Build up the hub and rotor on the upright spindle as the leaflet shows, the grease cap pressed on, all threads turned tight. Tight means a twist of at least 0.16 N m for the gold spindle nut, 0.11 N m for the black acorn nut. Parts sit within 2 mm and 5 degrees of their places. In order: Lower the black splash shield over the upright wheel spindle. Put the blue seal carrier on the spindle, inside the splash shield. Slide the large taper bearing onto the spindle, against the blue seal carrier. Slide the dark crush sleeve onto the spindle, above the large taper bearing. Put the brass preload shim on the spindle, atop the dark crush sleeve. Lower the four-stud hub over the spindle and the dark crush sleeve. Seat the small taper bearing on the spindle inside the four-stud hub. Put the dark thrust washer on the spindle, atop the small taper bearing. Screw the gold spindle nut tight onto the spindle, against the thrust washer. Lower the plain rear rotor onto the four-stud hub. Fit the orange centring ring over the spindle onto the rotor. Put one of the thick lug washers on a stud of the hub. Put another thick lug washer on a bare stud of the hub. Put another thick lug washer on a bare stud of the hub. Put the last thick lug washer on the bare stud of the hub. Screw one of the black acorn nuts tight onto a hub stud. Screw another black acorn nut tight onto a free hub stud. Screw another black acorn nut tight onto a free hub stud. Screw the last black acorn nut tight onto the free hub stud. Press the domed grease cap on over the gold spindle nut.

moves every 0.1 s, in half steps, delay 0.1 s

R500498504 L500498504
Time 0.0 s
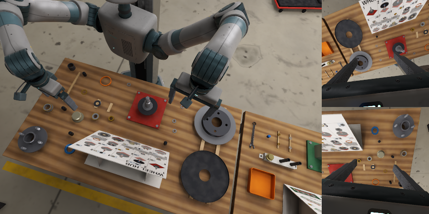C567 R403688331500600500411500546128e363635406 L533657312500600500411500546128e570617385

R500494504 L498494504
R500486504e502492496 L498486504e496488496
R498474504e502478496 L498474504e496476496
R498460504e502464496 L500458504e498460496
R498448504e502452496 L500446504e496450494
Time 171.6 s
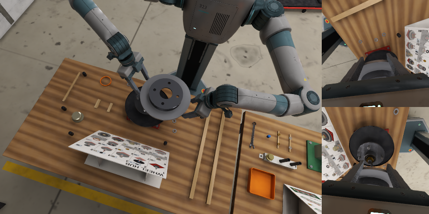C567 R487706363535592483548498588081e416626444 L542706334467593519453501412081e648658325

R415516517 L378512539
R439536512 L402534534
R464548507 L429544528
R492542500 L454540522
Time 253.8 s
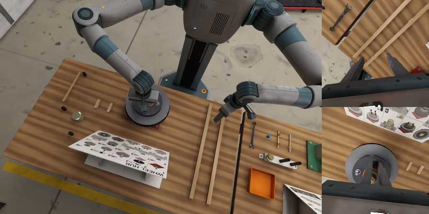C567 R491724340500600500402500521018e433643401 L591720329500600500419500441080e676651332

R503498503500646500500e501498498
R502498501500650500500
R502498501500650500500
R502498501500650500500
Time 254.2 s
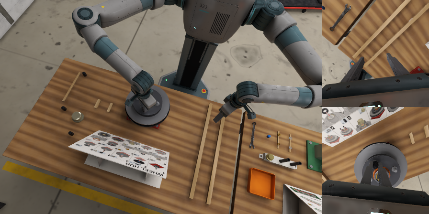C567 R491724340500600500445500584018e433642401 L591720329500600500419500441080e676651332

R502498501500650500500e505500494
R502498501500650500500
R502498501500650500500
R502498501500650500500
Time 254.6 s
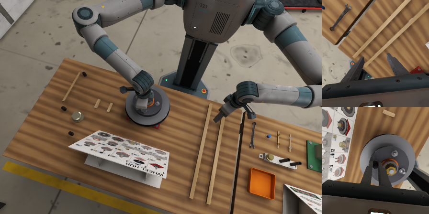C567 R490724340500600500523500597018e433642401 L591720330500600500419500441080e676651332

R502498501500650500500e505498494
R502498499500650500500
R502498499500650500500
R502498499500650500500
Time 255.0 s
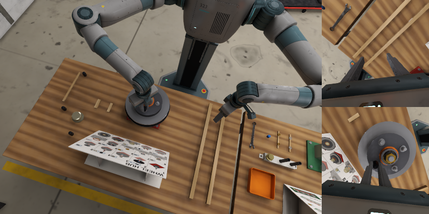C567 R491724340500600500591500542018e433642401 L591720330500600500419500441080e676651332

R502498499500650500500e505498494
R502498499500650500500
R502498499498650501500
R502498499498650501500
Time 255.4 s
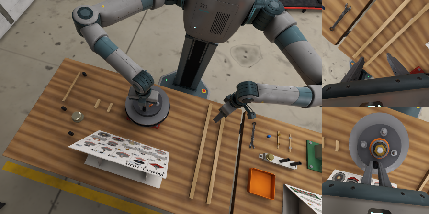C567 R491724340500600500593500464018e433642401 L591720330500600500419500441080e676651332

R500498500500650500500e505498494
R500498500500650500500
R500498500500650500500
R500498500500648500500
